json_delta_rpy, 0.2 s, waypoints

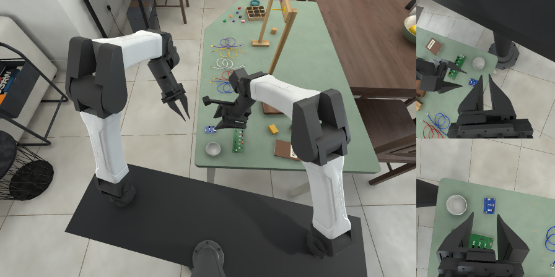R 408 74 85, -10 33 -94, 96 28 -1, 50. L 341 167 188, -34 -47 -82, -64 75 -16, 13. Camera 15 14 726, 44 10 -89, 23 -97 0

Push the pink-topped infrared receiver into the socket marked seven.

{"done": true}
